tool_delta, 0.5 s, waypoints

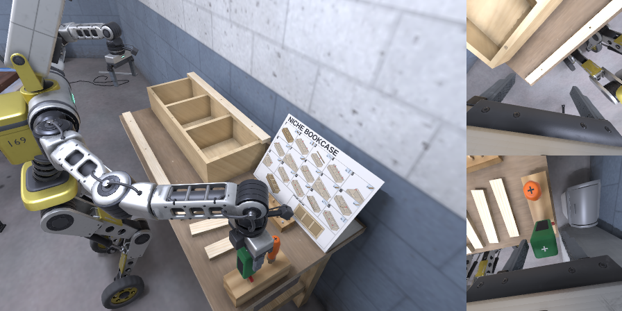R 40 601 318, 0 100 0, 52 0 -85, 66. L -501 537 1145, 0 100 0, -41 0 -91, 110. Base. Camera 810, 0 66 75, 100 -1 0

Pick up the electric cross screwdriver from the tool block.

R499500554500500500500 L500500500 B500500500
